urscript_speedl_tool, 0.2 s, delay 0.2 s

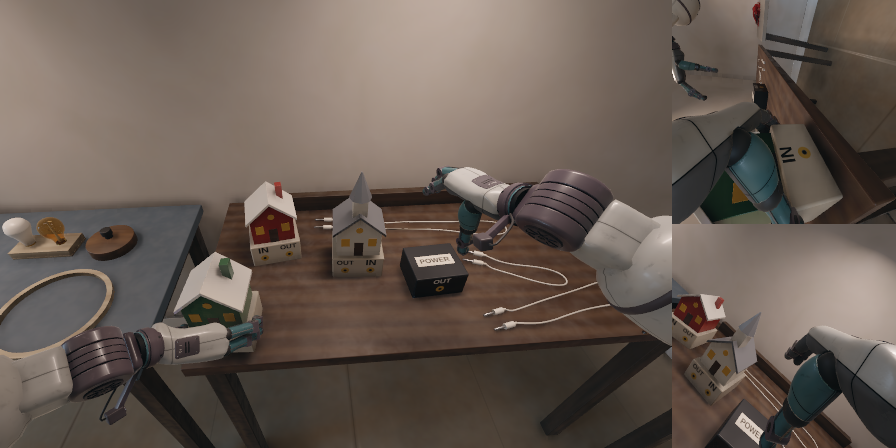R 228 415 514, -4 91 41, -32 -40 86, 119, tips 21 -14 152, 30 130 154, 6 130 154. L -256 637 392, -5 67 74, -100 0 -7, 119, tips 15 20 147, 31 -141 147, 6 -136 150. Base. Camera 701, 0 65 76, 100 0 0

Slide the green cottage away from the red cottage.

speedl(in_tool([0.000, 0.000, 0.000, 0.00, 0.00, 0.00]), a=5) # right
rq_move(0) # right
set_thumb([0.000, 0.000, 0.000]) # right
set_index([0.000, 0.000, 0.000]) # right
set_middle([0.000, 0.000, 0.000]) # right
speedl(in_tool([0.000, 0.003, -0.008, 0.00, 0.00, 0.00]), a=5) # left
rq_move(0) # left
set_thumb([-0.028, 0.044, -0.010]) # left
set_index([0.003, -0.069, -0.018]) # left
set_middle([0.000, -0.028, -0.006]) # left
set_base([0.000, 0.000, 0.00])
